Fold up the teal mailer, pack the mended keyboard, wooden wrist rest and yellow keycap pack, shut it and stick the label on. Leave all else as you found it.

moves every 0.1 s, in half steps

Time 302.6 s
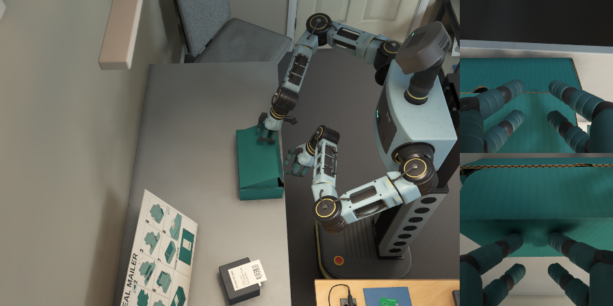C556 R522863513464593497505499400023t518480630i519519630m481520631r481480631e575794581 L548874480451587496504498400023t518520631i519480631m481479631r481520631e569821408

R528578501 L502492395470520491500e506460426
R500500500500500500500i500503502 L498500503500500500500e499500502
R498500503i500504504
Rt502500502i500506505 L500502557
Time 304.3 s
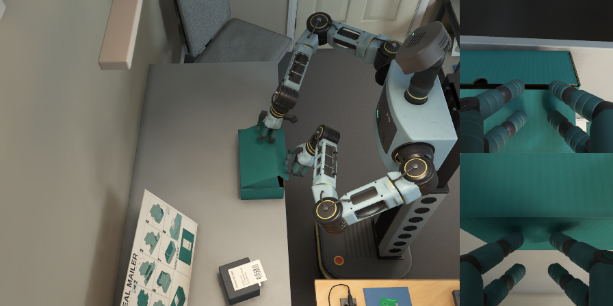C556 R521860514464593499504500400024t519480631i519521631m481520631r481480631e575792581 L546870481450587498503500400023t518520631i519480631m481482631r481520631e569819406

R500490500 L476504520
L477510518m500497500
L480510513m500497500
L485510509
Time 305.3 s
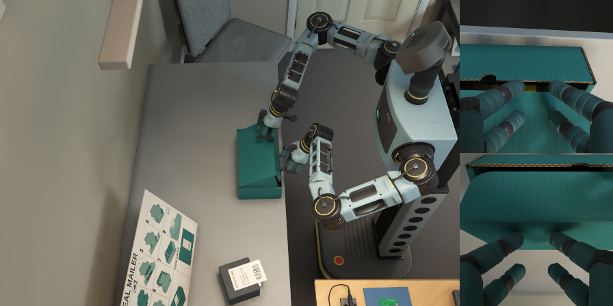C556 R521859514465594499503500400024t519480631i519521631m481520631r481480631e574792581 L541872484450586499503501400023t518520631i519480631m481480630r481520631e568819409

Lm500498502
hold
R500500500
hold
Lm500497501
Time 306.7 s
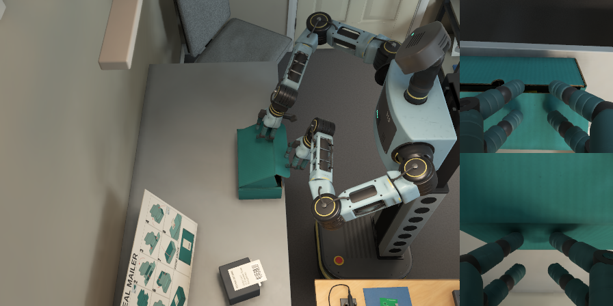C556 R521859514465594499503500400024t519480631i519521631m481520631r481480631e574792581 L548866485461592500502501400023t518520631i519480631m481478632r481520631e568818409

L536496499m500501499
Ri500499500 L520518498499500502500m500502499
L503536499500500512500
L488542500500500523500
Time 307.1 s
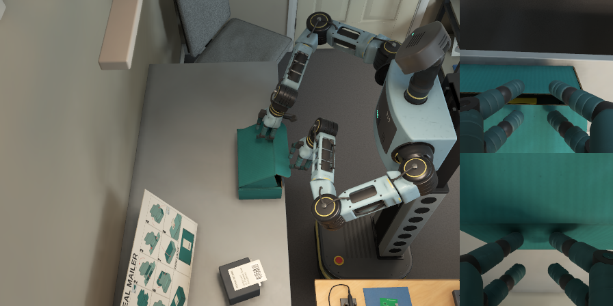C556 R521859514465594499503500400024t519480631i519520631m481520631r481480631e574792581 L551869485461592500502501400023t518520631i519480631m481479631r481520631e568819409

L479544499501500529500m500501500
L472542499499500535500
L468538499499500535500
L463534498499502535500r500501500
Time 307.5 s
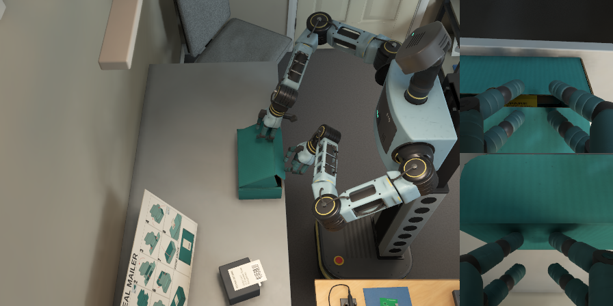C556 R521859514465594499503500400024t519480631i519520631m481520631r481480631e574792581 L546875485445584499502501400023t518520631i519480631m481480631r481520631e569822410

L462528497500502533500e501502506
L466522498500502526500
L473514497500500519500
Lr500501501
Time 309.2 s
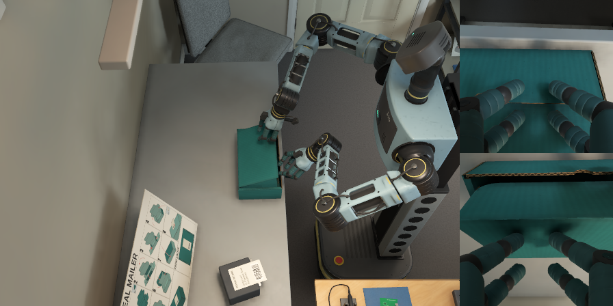C556 R523863514465594500501500400023t518480632i519520631m481520631r481480631e575794581 L542881484433574500502501400023t518520631i519480631m481480631r481520631e570824411

R514528500 L531484484
R512526500 L538480481
R510522499 L538482481
R507516500 L531486484
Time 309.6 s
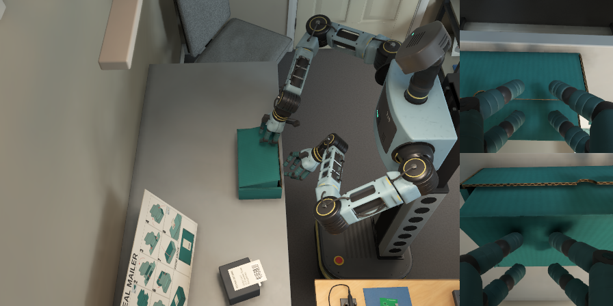C556 R524867514465594500501500400024t519480631i519520631m481520631r481480631e575795581 L547878482433574500502501400023t518520631i519480631m481480631r481521631e571824408

Lr500499500
L510496495
hold
Rt500501501
L503498499
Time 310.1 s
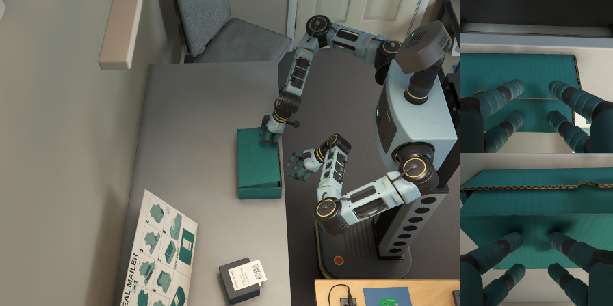C556 R525868514465594500501500400024t519480631i519520631m481520631r481480631e575796581 L548877481433574500502501400023t518520631i519480631m481480631r481520631e571824407

Rt499501501
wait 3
Rt500499500 L502498501
R503500499
Ri500501500
Rt501499499
hold
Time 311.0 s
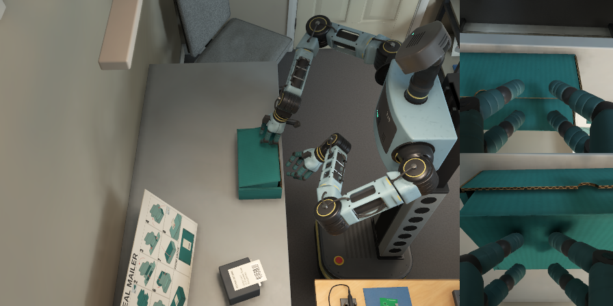C556 R525868515465594500501500400024t519480631i519520631m481520631r481480631e575796581 L548877481433574499502501400023t518520631i519480631m481480631r481520631e571824408

hold
Ri500501500
R503504499 L503498488497502498500
R506514499t500501501 L502498471487506494500
R507528497502498501500 L500496436473516490500e495466459
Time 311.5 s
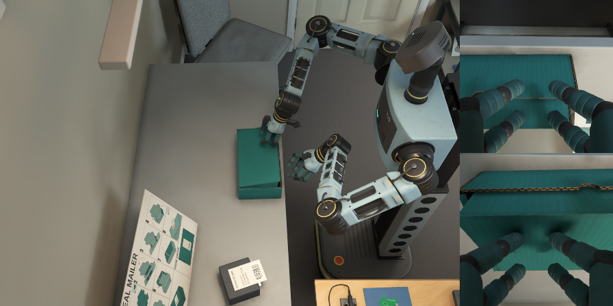C556 R525869515465594500501500400024t519480631i519520631m481520631r481480631e575796581 L549877479434575498500497400023t518520631i519480631m481480631r481520631e571823407

R509542496 L496496401456524484500e495448436
R509544496 L492496370442532483500e499434422
R507540497 L485496351432536484500
Rt499500500i500499500 L477498344428538488500
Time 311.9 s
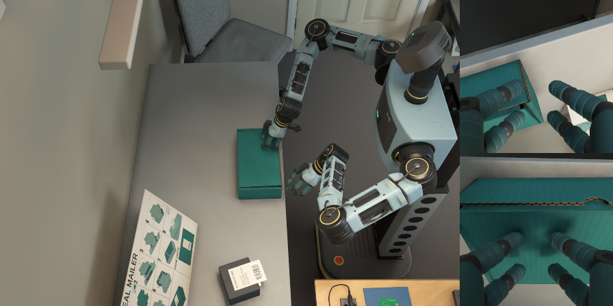C556 R526875514465594500502501400025t519480632i519520631m481520631r481480631e575799580 L547877459438578486482469407023t518520631i519480631m481480631r481520631e571814396

R504508500 L468500341424538493500
R503484499 L461504344423538499500
R502458501498498499500t500500499 L454508344423538506500e521446444
R495442504499488497500 L453510345425538514500e534470441
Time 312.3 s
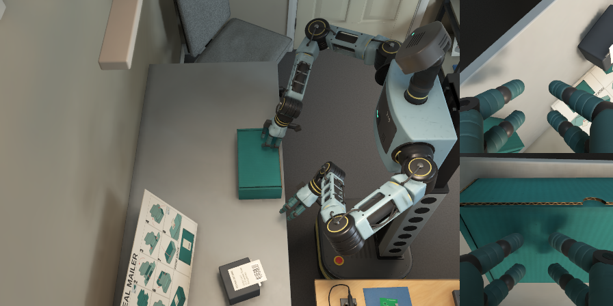C556 R526873514465594500502501400024t518480631i519520631m481520631r481480631e575799581 L540877435434569470465436432023t518520631i519480631m481480631r481520631e574805385

R486440510501470494500 L454514344428538521500e556496429
R474454515503446488500 L455518342432536526500e581522419
R460470522506420483500 L455520342437534529500e600534416
R450484528508402479500 L456522345444532533500e607536423
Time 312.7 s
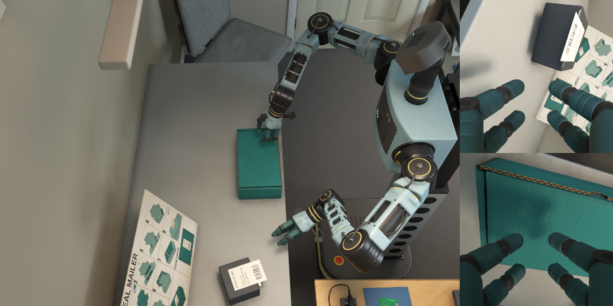C556 R522866517473596493532502405024t518480631i519520631m481520631r481480631e576794583 L532880411420547463465413465023t518520631i519480631m481480631r481520631e585806373

R443492531511390479500 L455522349451530533500e601530436
R440496531513384480500 L463518371459526528500e580522456
R440496531516380482500 L474514401470520521500
R440496531518380486500 L484508438480514513500
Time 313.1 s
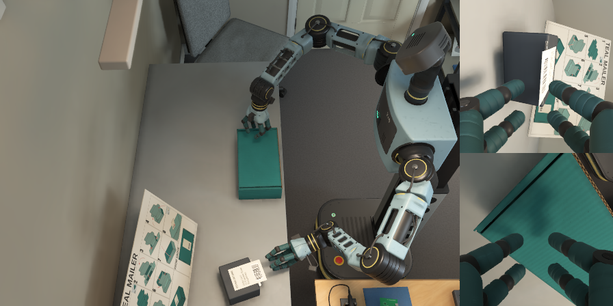C556 R513866521491599489581501441024t518480631i519520631m481520631r481480631e574794579 L526882392410527467475404488023t518520631i519480631m481480631r481520631e598810365

R443496531521382489500
R451498526521394492500e466502434 L499500487495504504500
R461498521518414497500e471496441
R474498515513440499500e482498461
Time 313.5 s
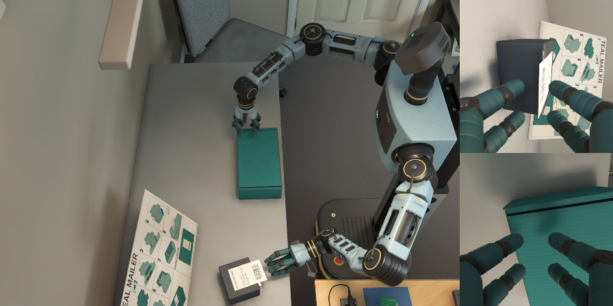C556 R505865525500600496600500492024t518480631i519520631m481520631r481480631e568794570 L525882389408524468477403492023t518520631i519480631m481480631r481520631e600810364

R487498509509466501500
L502500501
hold
hold
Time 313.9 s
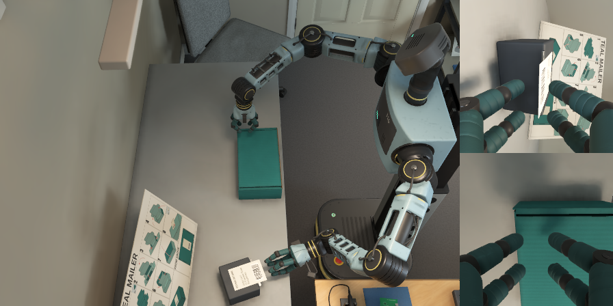C556 R504866526500600499600500502024t518480631i519520631m481520631r481480631e567794567 L525883389408524468477403492023t518520631i519480631m481480631r481520631e600810364

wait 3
R502498504 L503498502
L502498504
hold
hold
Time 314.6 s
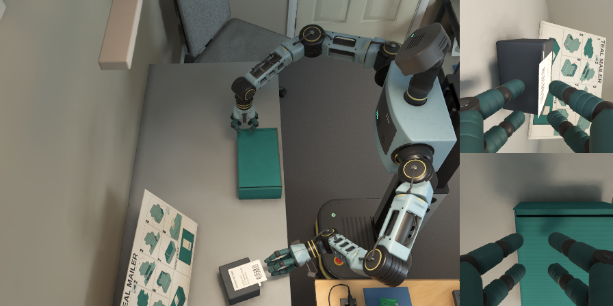C556 R504865526500600499600500502024t518480631i519520631m481520631r481480631e567794567 L525882389408524468477403492023t518520631i519480631m481480631r481520631e600810364

hold
hold
L494498499
L483500494
L467500489
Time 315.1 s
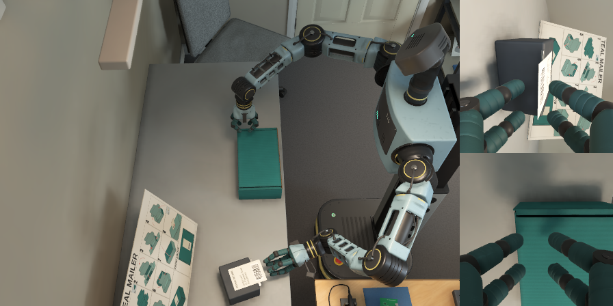C556 R504865526500600499600500502024t518480631i519520631m481520631r481480631e567794567 L523883389408524468477403492023t518520631i519480631m481480631r481520631e600811364

L456500484
L455500486
L462500488
L476500492
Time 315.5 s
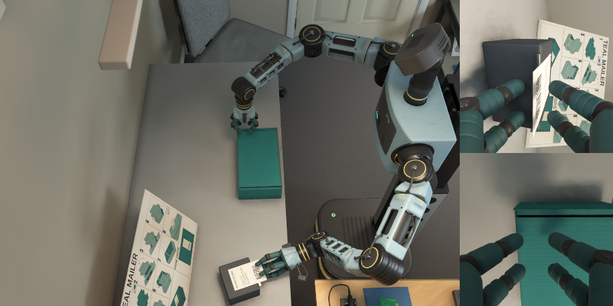C556 R504866526500600499600500502024t518480631i519520631m481520631r481480631e567794567 L517883386408524468477403492023t518520631i519480631m481480631r481520631e598811365

hold
hold
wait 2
L502496501t501496501i500504501m500504501r500495500
hold
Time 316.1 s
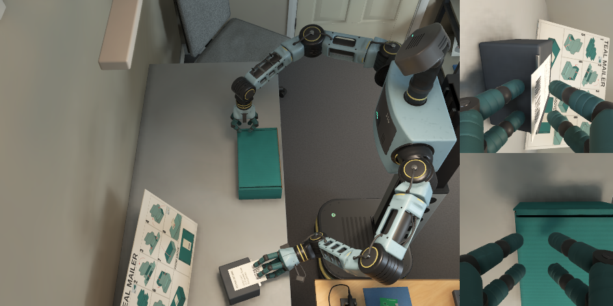C556 R504865526500600499600500502024t518480631i519520631m481520631r481480631e567794568 L516883386408524468477403492022t518519631i519481631m481481631r481519631e597811365

Lt500496500i500504500m500504500r500495500
Lt500494500i500506500m500506500r500495500
Lt500494500i500506500m500506500r500495500
Lt500495500r500495500
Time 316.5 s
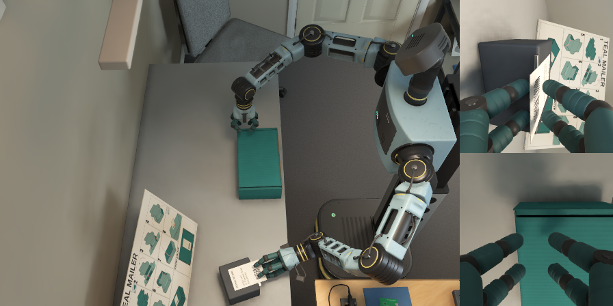C556 R504865526500600499600500502024t518480631i519520631m481520631r481480631e567794568 L516883386408524468477403492009t519512631i519487631m481487631r481513631e597811365

Lt500494500i500506500m500506500r500495500
Lt500494500i500506500m500506500r500495500
Lt500495500i500506500m500506500r500495500
Lt500498499i500502499m500502499r500498499
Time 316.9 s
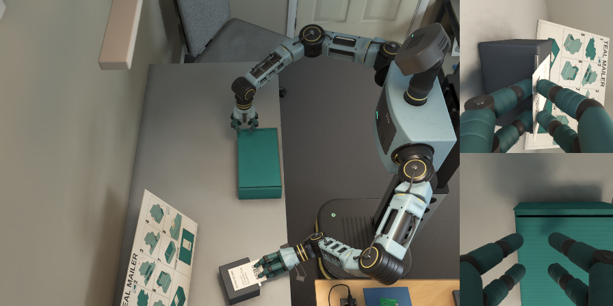C556 R504865526500600499600500502024t518480631i519520631m481520631r481480631e567794567 L516883386408524468477403492000t519507632i519492632m481492632r481508631e597811365

L502496501t500497497i500505497m500504497r500495497
L502492501t500497498
L503480502m500504498r500496498
L506464501r500497499
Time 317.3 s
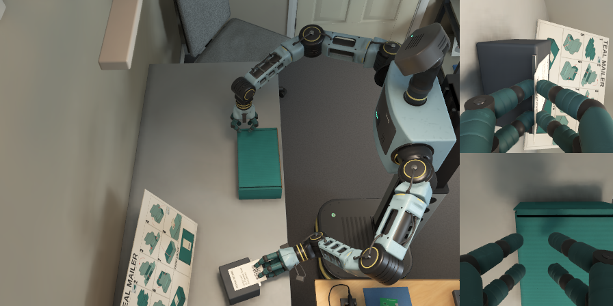C556 R503866526500600499600500502024t518480631i519520631m481520631r481480631e567794568 L515882386408524468477403492000t519507631i519493631m481493631r481507630e598810365

L510446504
L517430506
L527422510
L536420513
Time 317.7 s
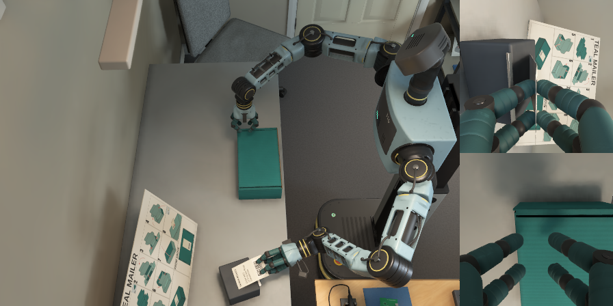C556 R504865526500600499600500502024t518480631i519520631m481520631r481480631e567794568 L517873386408525468477403492000t519506631i519493631m481493630r481507631e603806361

L543432515
L538446514
L529466511
hold
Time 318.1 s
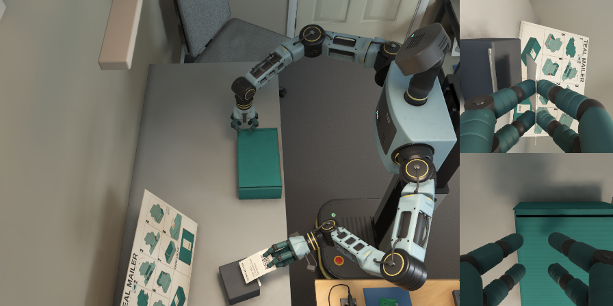C556 R504865526500600499600500502024t518480631i519520631m481520631r481480631e567794567 L523864388408525468477403492000t519506631i519493631m481493630r481507631e609802358

hold
hold
hold
Rt500504500i500495500m500495500r500504500 L503498521
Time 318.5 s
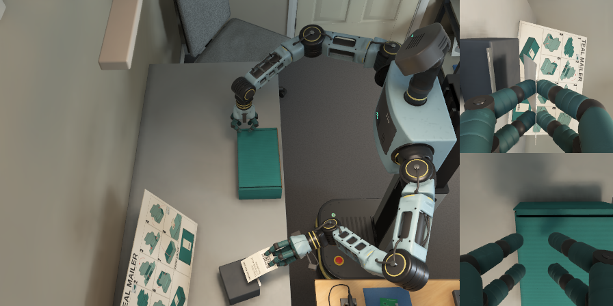C556 R504866526500600499600500502024t518480631i519520631m481520631r481480631e567794567 L524863389408524468477403492000t519506631i519493631m481493630r481507631e610802358

L503498544499502502500e463508514
Rm500495500r500504500 L503496586499506502500
Rt500504500i500495500m500495500r500504500 L500494620499508502500
Ri500495500m500495500r500504500 L502494648499510502500
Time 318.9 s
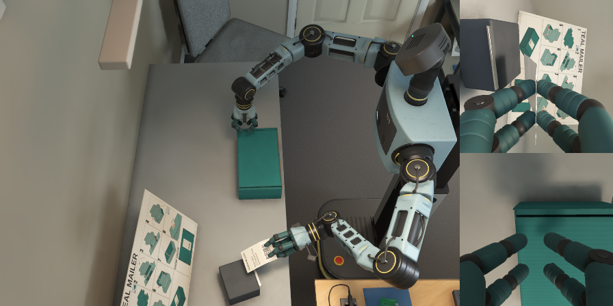C556 R504865526500600499600500502014t518484631i519515631m481515631r481485631e567794567 L524863399407524470478403493000t519506631i519493631m481493630r481507631e603804361

Rt500504500m500495500r500504500 L504494660500512500500
Rt500504500i500497500r500504500 L506494664500514500500e402548581
Rt500501500i500497499m500497499r500502499 L508496665500514500500e405548592
Rt500507497i500487494m500487494r500512495 L508496665501514503500e409546601
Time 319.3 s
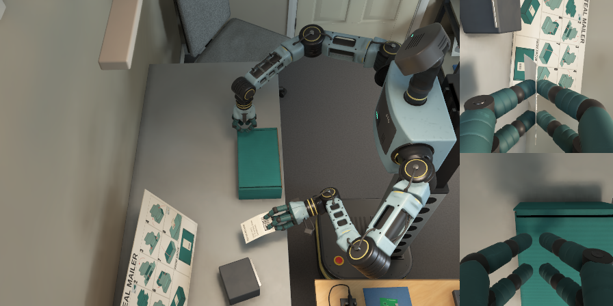C556 R504865526500600499600500502006t518488631i519510631m481510631r481489631e567794567 L524862424406523476477403494000t519506631i519493631m481493630r481507631e588811372

Rt500502499i500496498m500495498r500504498 L506496667501516503500
Rt500507497i500489495m500489495r500511496 L506496667501516503500
Rt500506498m500490495r500510496 L506496667499516502500
Rt500499501i500501501m500499500r500500501 L508496665499516502500
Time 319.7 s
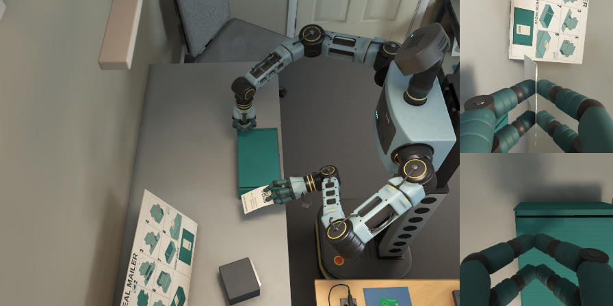C556 R504866526500600499600500502000t518492629i519504628m481505629r481493629e567794568 L524862450404522484478402496000t519506631i519493631m481493630r481507631e576819389

Rt500498502i500506503m500505502r500497502 L508496665499516502500e460534628
Rt500499501i500501501m500501500r500501500 L508498665502514501500e469528632
Rt500499501i500504502m500504501r500498501 L509500663502514501500
R504500498m500502501 L508504661500514500500
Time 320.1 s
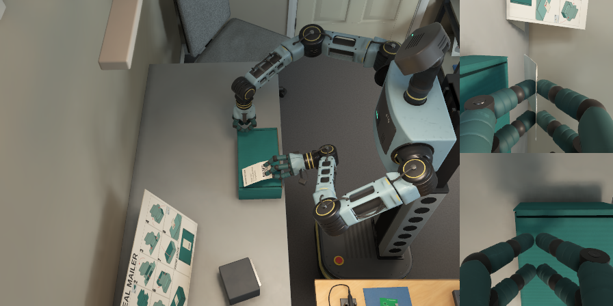C556 R504865527500600499600500502001t518490631i519507630m481508630r481492630e567794568 L525862476403521490479402498000t519506631i519493631m481493630r481507631e570824410

R505500492 L509510652501514498500
R508506472 L508520623501512494500
R511512448 L511530587501510487500
R513518423 L511542550501506479500
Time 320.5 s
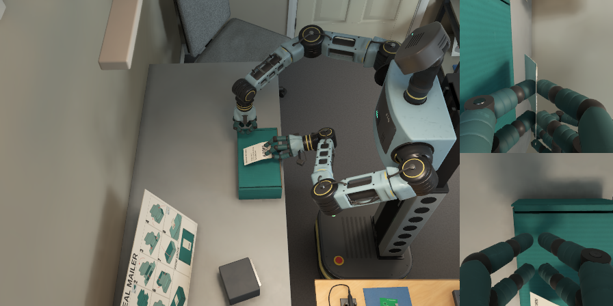C556 R504866524500600499600500502004t518489631i519509631m481510631r481490631e566794566 L526864498403523496477403499000t519506631i519493631m481493630r481507631e571828427

R516524406 L513550520501504472500
R518528400 L511546505501502472500
R516534404 L510538499501502475500
R514538417 L508524498
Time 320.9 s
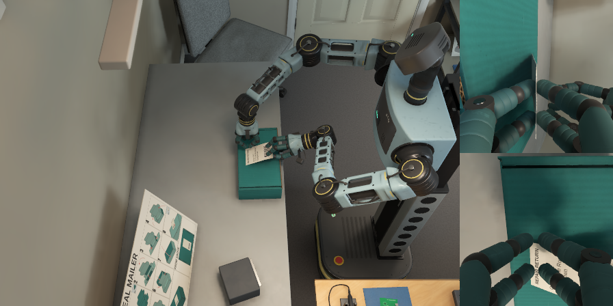C556 R506871509500600500600500502004t518489631i519510631m481510631r481490631e564798557 L528872500407537497463407499000t519506631i519493631m481493630r481507631e573830429

R512540432
R510540454e494520456 L503504499500500496500
R507538474
R503530488
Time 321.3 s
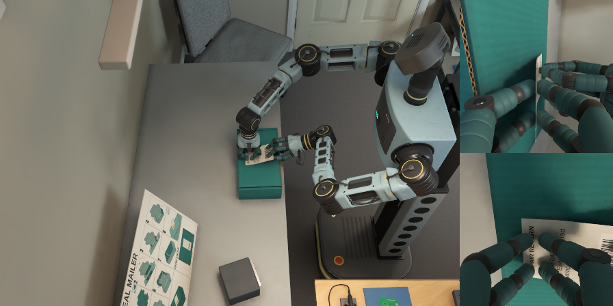C556 R508877501500600499600500502004t518489631i519510631m481510631r481490631e563801550 L528874500409541498459409499000t519506631i519493631m481493630r481507631e573831428

R503522495
L503498499
Ri500501500
hold
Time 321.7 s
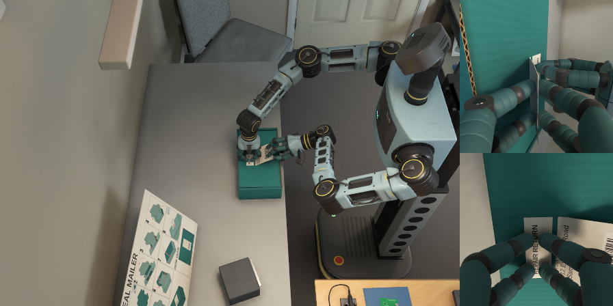C556 R507879500499600500600501502003t518490630i519510631m481510631r481491631e563802549 L528874500409541498459409499000t519506631i519493631m481493631r481507631e573831428

R503512499t500499501
Rr500499501
hold
Rr500498501 Li500503499m500502499r500497499
Lt500499500i500501500m500501500r500499500
Rt501498501 L506498499t500501500i500499500m500499500r500501500
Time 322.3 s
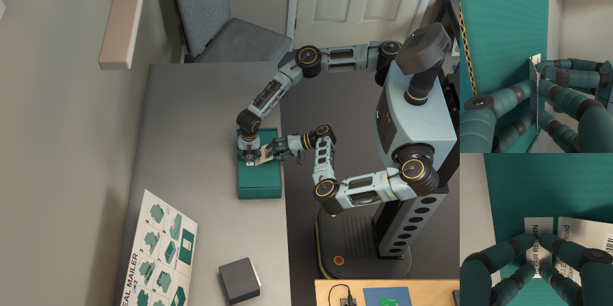C556 R507879500499600500600501502003t518491630i519510631m481510631r481491631e563802549 L528874500409541498459409499000t519506631i519493631m481493631r481507631e573831428

Rr500497501 Lt500504500i500497500m500497500r500503500
Rt500498502 Lt500506500i500495500m500495500r500506500
Ri500501501 L508498498t500513500i500486499m500487500r500513500
Rt500497502r500497502 L514496500t500511500i500486499
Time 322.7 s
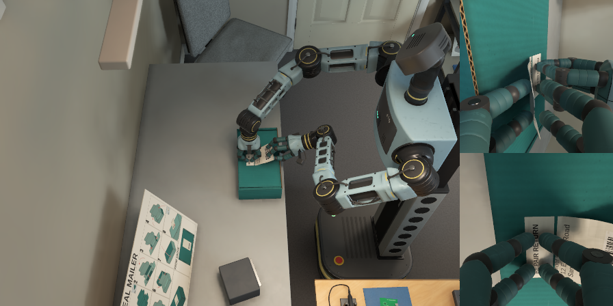C556 R507879500499600500600501502003t519491631i519510631m481510631r481491631e563802549 L529873500409541498459409499011t519513631i519485632m481487631r481513631e573831428

L522496499i500487498
Rr500497502 L529496499
Rt500496502 L534496498m500499500
Rt500495502 L539494498i500500498
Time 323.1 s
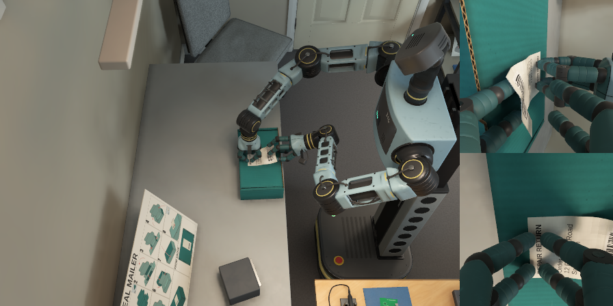C556 R508879500500600500600500502004t519491631i519512631m481510631r481491631e563802549 L532873501408540498460408499032t519521631i519473631m481478631r481521631e573832428

Ri500498500r500496501 L540492499i500502498
L545492500i500503499e501500506
L564490500i500504500
Rt500495502 L581488499i500504500
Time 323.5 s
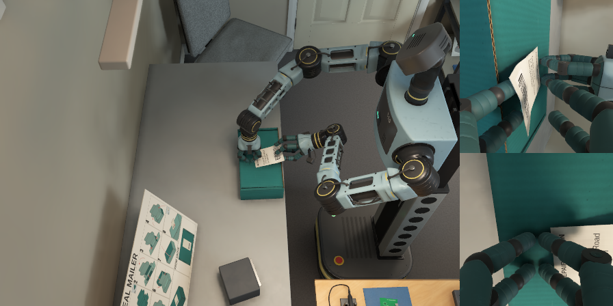C556 R508879500499600500600501502002t519492631i519510631m481510631r481491631e563802548 L539872501409541498459409499029t519521631i519475630m481479631r481521631e574832429

L584488501i500504501
Rr500495501 L574492502i500503501
Rt499494502 L551496501
Li500502501
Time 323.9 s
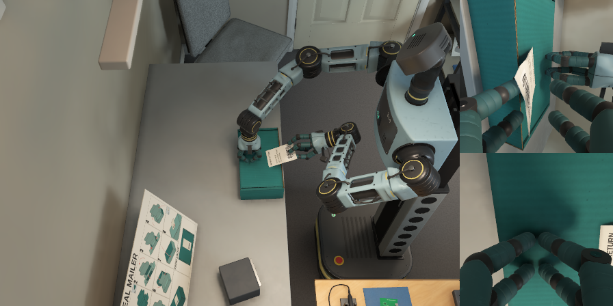C556 R508879500499600500600501502002t519491631i519509631m481510631r481490631e563802548 L551870501409541498459409499026t519521631i519479631m481479631r481521631e576834431

hold
Rt500493502r500496502
Ri500501501
Rr500497502 Li500499500
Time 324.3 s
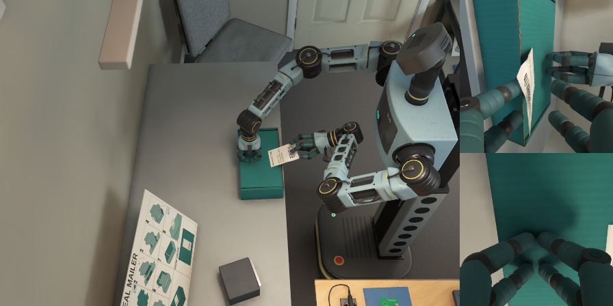C556 R508879500499600499600501502002t519490631i519509631m481510631r481489631e563802548 L552870501409541498459409499024t519521631i519480631m481479631r481521631e576835432

hold
Ri500502500
L498502499i500499500
L497502498
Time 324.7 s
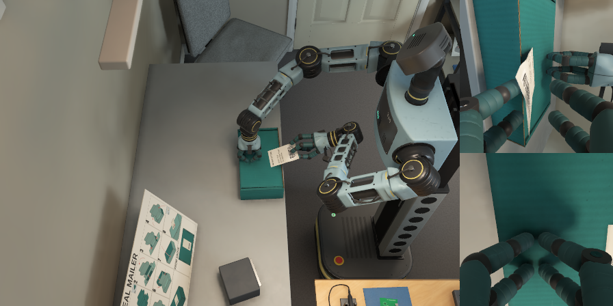C556 R508879500499600499600501502004t519490631i519510631m481510631r481490631e563802549 L552870501409541498459409499026t519521631i519479631m481479631r481521631e576835432

R502512501501500498500
Rt500494503
Ri500501501
Ri500500501
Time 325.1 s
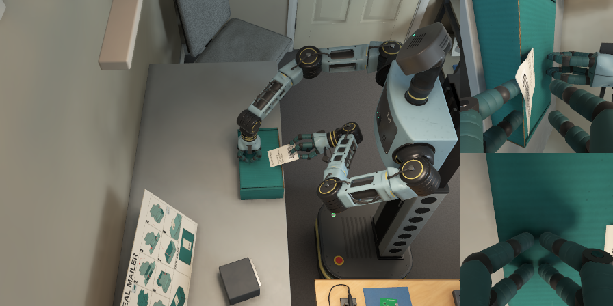C556 R508879500499600500600501502005t519490631i519511631m481510631r481490631e563802548 L552870501409541498459409499026t519521631i519478631m481479631r481521631e576835431

Ri500499500
hold
R501510503 Lt500495500i500505500m500505500r500495500
R501502503t500493502
R500490507 Lt500495500i500505500m500505500r500495500
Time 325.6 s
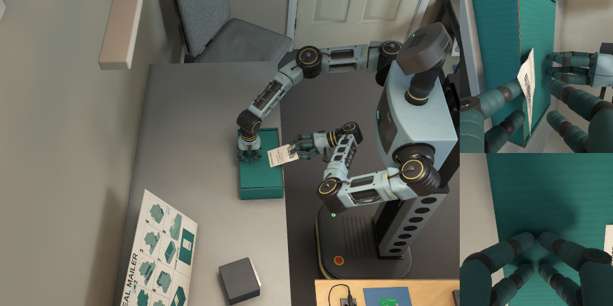C556 R508878500499600500600501502004t519490631i519510631m481510631r481490631e563802548 L552871501409541498459409499020t519517631i519481631m481482631r481518631e576835431

R499472516 Lt500495500i500505500m500505500r500495500
R496458540r500498501 Lt500495500i500505500m500505500r500495500
R494448574t500503499r500502499 Lt500495500i500505500m500505500r500495500
R491446605t500506498e513466574 Lt500495500i500505500m500505500r500495500
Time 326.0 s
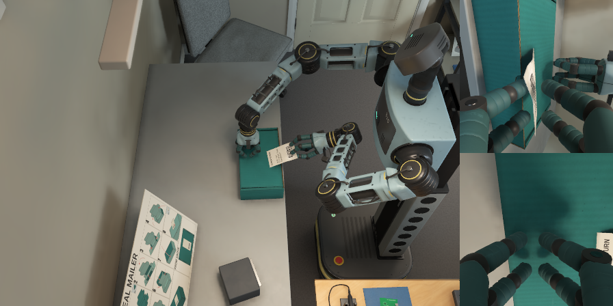C556 R507874505500600500600500502010t519484633i519510631m481510631r481487632e563799553 L551871501409541498459409499008t519511631i519487631m481487631r481513631e576835431

R487450626 Lt500495500i500505500m500505500r500495500
R486458621 Lt500495500i500505500m500505500r500495500
R489468597 Lt500496500i500505500m500505500r500495500
R494478562 Lt500499500i500501500m500503500r500497500
